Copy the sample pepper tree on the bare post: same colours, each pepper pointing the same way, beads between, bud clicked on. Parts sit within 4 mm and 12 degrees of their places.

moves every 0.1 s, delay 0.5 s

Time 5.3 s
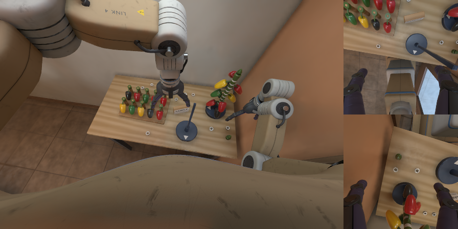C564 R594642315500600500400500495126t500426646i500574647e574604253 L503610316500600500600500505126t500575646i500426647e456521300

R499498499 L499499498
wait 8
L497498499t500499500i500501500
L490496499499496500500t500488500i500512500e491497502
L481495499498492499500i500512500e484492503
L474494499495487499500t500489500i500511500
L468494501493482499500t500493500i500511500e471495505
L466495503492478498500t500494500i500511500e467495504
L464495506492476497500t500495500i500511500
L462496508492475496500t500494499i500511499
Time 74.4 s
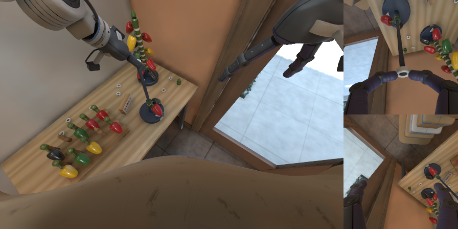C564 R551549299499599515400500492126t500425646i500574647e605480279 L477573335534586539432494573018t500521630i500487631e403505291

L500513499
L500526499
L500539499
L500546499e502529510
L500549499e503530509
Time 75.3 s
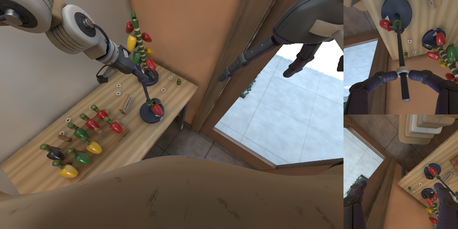C564 R551549299499599515400500492126t500425646i500574647e605480280 L477590335534586538432495573018t500521630i500487631e403515295

L500541498
L500532498e504522500
L500520499
L500513499
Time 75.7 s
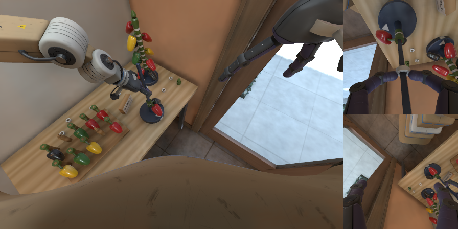C564 R551549299499599515400500492126t500425646i500574647e605480279 L477612335534586538432494573017t500521630i500487631e404530298

L500508499
hold
L500500499
hold
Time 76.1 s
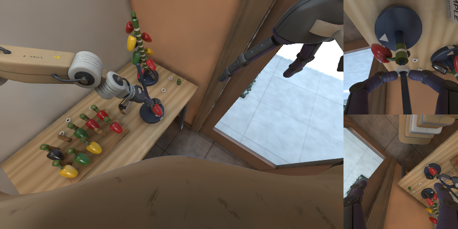C564 R551549299499599515400500492126t500425646i500574647e605480279 L477626335534586538432494573017t500522631i500487631e405539298

Li500518490
Lt500491495i500513493
Lt500497499i500504499
Lt500501500i500499500
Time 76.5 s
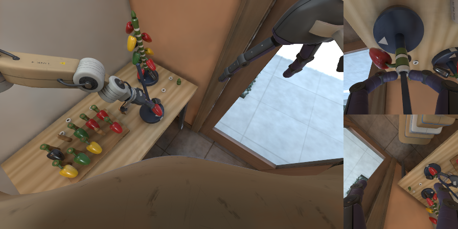C564 R551549299499599515400500492126t500425646i500574647e605480280 L477629335534586539432494573017t500522631i500487631e405542298

Lt500504500i500497500
Lt500506500i500493500
Lt500511501i500483500
Lt500505500i500487500
Lt500500499i500492500
L499497497
L493490492
L485484487500499500500
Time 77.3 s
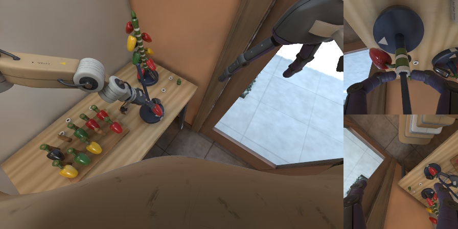C564 R551549299499599515400500492126t500425646i500574647e605480279 L477629335534586539432494573031t500528631i500480631e405542297

L474481482499493500500
L464483479498488501500
L456490479497484501500e474488484
L448497480497482501500e469491479
